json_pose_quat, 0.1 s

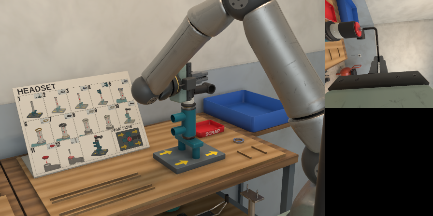R 502 -21 319, 18 -98 -1, 1 -1 100, 4. Camera -395 664 581, 82 -49 -30, -52 -85 -3
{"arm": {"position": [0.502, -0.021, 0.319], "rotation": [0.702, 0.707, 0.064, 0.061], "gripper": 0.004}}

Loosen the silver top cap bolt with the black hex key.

{"arm": {"position": [0.502, -0.021, 0.318], "gripper": 0.000}}
